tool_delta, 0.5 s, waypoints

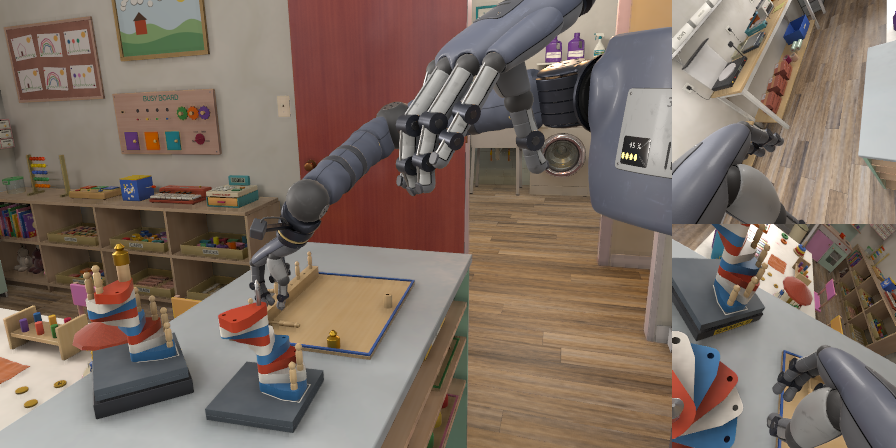R -138 398 928, 5 100 -4, -76 6 64, 20, tips 15 29 124, 24 64 125, 6 64 125, -10 40 66, -21 39 59. L 109 75 426, 0 100 0, 95 0 32, 96, tips 15 12 123, 21 -106 124, 4 -106 125, -13 -107 122, -28 -104 102. Base. Camera 541, -1 26 96, 100 5 0

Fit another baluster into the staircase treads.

R445622497495498431501t500500501i500500501m500500501r500500501l500500501 L500500500500500500500
